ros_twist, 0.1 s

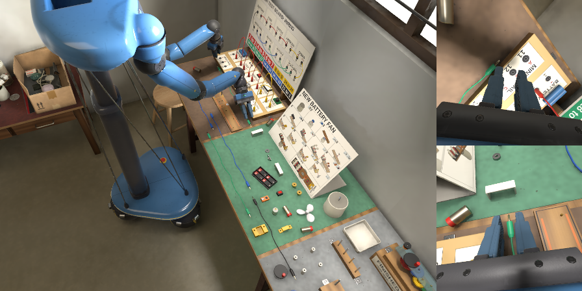R 538 -163 51, -2 -77 -64, -100 3 0, 21. L 550 320 103, 17 21 -96, 80 54 26, 21. Base. Camera -54 -1194 1339, 23 56 -80, 93 -37 0

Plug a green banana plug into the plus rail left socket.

right_twist: {linear: {x: 0.000, y: 0.000, z: 0.000}, angular: {x: 0.00, y: 0.00, z: 0.00}}
right_gripper: {position: 0.021}
left_twist: {linear: {x: 0.000, y: 0.000, z: 0.000}, angular: {x: 0.00, y: 0.00, z: 0.00}}
left_gripper: {position: 0.021}
cmd_vel: {linear: {x: 0.000, y: 0.000}, angular: {z: 0.00}}
